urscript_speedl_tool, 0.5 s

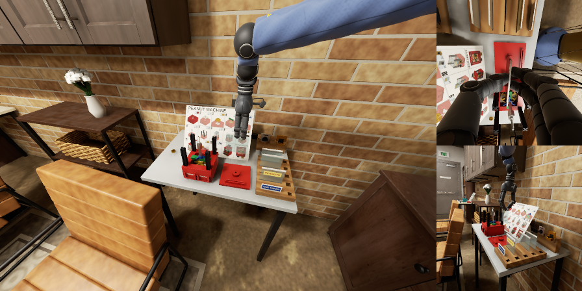R 100 359 560, -2 100 -9, -24 -9 -97, 0, tips 0 -10 176, 15 10 178, -15 9 178. Base. Head 4 37. Camera 586, 0 60 80, 100 1 0

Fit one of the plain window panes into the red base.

speedl(in_tool([-0.205, -0.004, -0.103, 0.00, 0.01, -0.02]), a=5)
rq_move(254)
set_thumb([0.000, 0.000, 0.000])
set_index([0.000, 0.000, 0.000])
set_middle([0.000, 0.000, 0.000])
set_base([0.000, 0.000, 0.000])
set_head([0.00, 0.00])
